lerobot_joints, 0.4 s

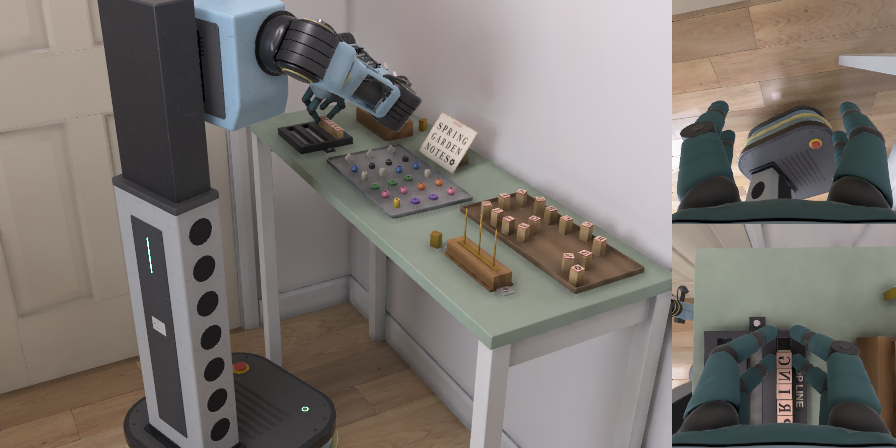R joints 53 9 -70 88 53 -71 90, 464 125 870, 17 45 -87, 94 -35 0, 12, tips 19 -15 131, 19 14 131, -19 15 131, -19 -15 131. L joints 15 48 -102 63 -155 14 45, 145 378 464, 0 0 -100, 87 -49 0, 112, tips 19 66 131, 19 -66 131, -19 -66 131, -19 66 131. Torso joints 695. Base. Camera -977 -1303 1626, 64 61 -47, 69 -73 -1
{"right_j1.pos": 53.2, "right_j2.pos": 8.7, "right_j3.pos": -69.5, "right_j4.pos": 88.1, "right_j5.pos": 52.6, "right_j6.pos": -71.0, "right_j7.pos": 89.7, "right_grip.pos": 11, "right_thumb_x.pos": 18.6, "right_thumb_y.pos": -14.6, "right_thumb_z.pos": 131.0, "right_index_x.pos": 18.6, "right_index_y.pos": 14.0, "right_index_z.pos": 131.2, "right_middle_x.pos": -18.6, "right_middle_y.pos": 14.9, "right_middle_z.pos": 131.0, "right_ring_x.pos": -18.6, "right_ring_y.pos": -14.8, "right_ring_z.pos": 130.9, "left_j1.pos": 15.3, "left_j2.pos": 48.2, "left_j3.pos": -102.1, "left_j4.pos": 62.7, "left_j5.pos": -155.3, "left_j6.pos": 14.5, "left_j7.pos": 44.7, "left_grip.pos": 100, "left_thumb_x.pos": 18.5, "left_thumb_y.pos": 66.1, "left_thumb_z.pos": 131.0, "left_index_x.pos": 18.6, "left_index_y.pos": -66.1, "left_index_z.pos": 131.0, "left_middle_x.pos": -18.6, "left_middle_y.pos": -66.1, "left_middle_z.pos": 131.0, "left_ring_x.pos": -18.6, "left_ring_y.pos": 66.1, "left_ring_z.pos": 131.0, "t1.pos": 695.1, "forward.pos": 0.0, "left.pos": 0.0, "turn_left.pos": 0.0}

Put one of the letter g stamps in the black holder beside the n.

{"right_j1.pos": 53.2, "right_j2.pos": 8.8, "right_j3.pos": -69.5, "right_j4.pos": 88.2, "right_j5.pos": 52.6, "right_j6.pos": -71.0, "right_j7.pos": 89.7, "right_grip.pos": 21, "right_thumb_x.pos": 18.6, "right_thumb_y.pos": -19.6, "right_thumb_z.pos": 131.0, "right_index_x.pos": 18.6, "right_index_y.pos": 20.0, "right_index_z.pos": 131.2, "right_middle_x.pos": -18.6, "right_middle_y.pos": 11.7, "right_middle_z.pos": 128.2, "right_ring_x.pos": -18.6, "right_ring_y.pos": -12.0, "right_ring_z.pos": 129.0, "left_j1.pos": 15.2, "left_j2.pos": 48.2, "left_j3.pos": -102.1, "left_j4.pos": 62.8, "left_j5.pos": -155.3, "left_j6.pos": 14.5, "left_j7.pos": 44.7, "left_grip.pos": 100, "left_thumb_x.pos": 18.5, "left_thumb_y.pos": 66.1, "left_thumb_z.pos": 131.0, "left_index_x.pos": 18.6, "left_index_y.pos": -66.1, "left_index_z.pos": 131.0, "left_middle_x.pos": -18.6, "left_middle_y.pos": -66.1, "left_middle_z.pos": 131.0, "left_ring_x.pos": -18.6, "left_ring_y.pos": 66.1, "left_ring_z.pos": 131.0, "t1.pos": 695.1, "forward.pos": 0.0, "left.pos": -0.1, "turn_left.pos": 0.0}
